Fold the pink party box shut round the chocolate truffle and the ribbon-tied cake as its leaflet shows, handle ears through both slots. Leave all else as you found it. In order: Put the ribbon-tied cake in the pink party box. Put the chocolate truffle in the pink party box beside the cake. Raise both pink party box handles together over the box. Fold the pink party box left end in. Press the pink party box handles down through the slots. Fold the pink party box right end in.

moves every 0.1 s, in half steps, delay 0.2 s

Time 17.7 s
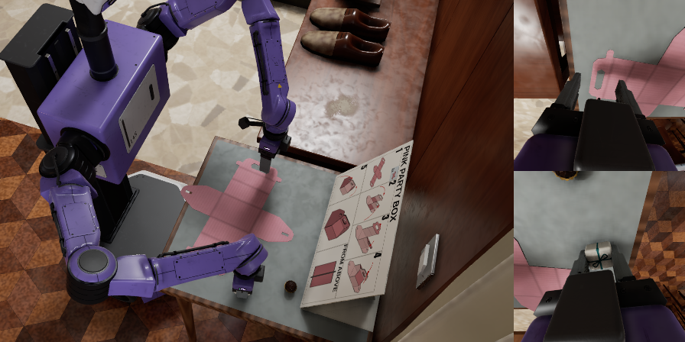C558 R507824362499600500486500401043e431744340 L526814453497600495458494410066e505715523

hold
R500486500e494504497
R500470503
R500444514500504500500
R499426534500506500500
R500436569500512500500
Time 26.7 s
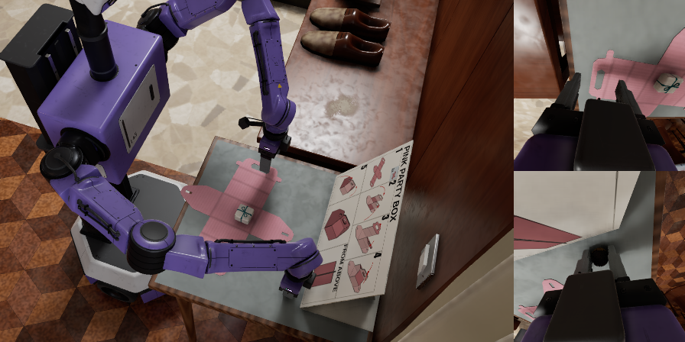C558 R538824361500600500457500410032e457750357 L526814452497600495458494410066e505715523

R499500501500500500497
R500500500
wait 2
R500484500
R497468503
R488442517
R474426536
R451436567e464452474
R430458595e455452471
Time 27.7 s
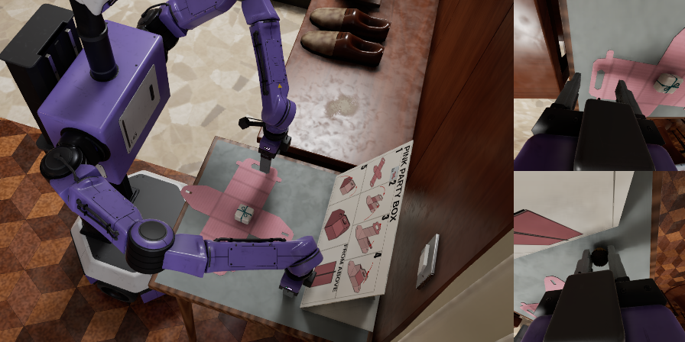C558 R538821361500600500457500410031e456748356 L526814452497600495458494410066e505716523

R416482614e457462472
R409492624e459462478
R404498628e471466487
R403500630e477468494
R403500630e489470503
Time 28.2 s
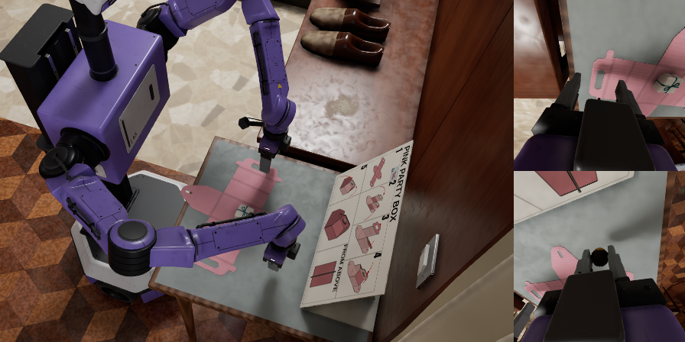C558 R527813377500600500457500410031e449739352 L526814452497600495458494410066e505715523

R403500630e496470510
R403500630e503468517
R404502628e511468523
R413514614e518474527
R426528596e525488526
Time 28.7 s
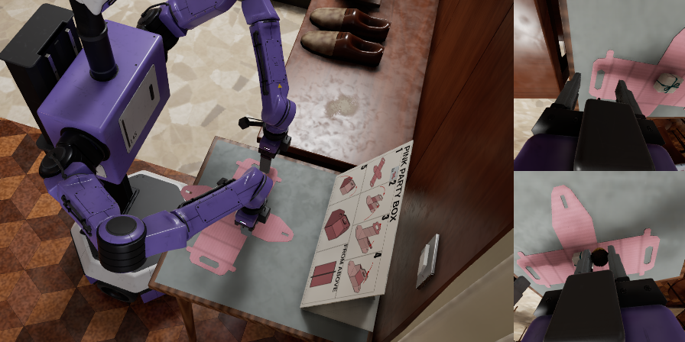C558 R509813401500600500457500410031e446733352 L526814452497600495458494410066e505715523

R448546567e528504523
R468556539e525518515
R485554520e521524507 L500500500
R494542508
R497526503500498500500
